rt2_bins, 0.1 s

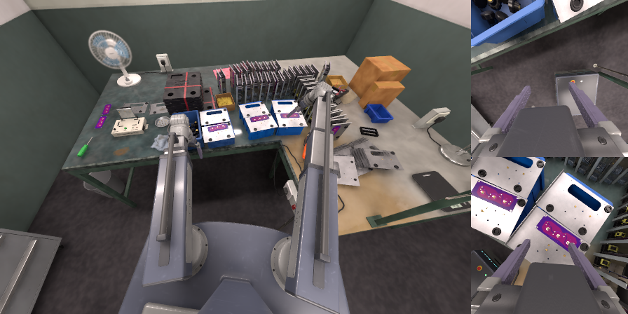R 859 -273 964, 33 28 -90, 64 -77 0, 80. L 484 287 941, 0 0 -100, 0 -100 0, 80. Camera 32 8 1629, 56 6 -83, 11 -99 0

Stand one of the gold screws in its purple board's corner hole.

0 126 128 126 125 132 129 128 128 128 128 128 128 128 0
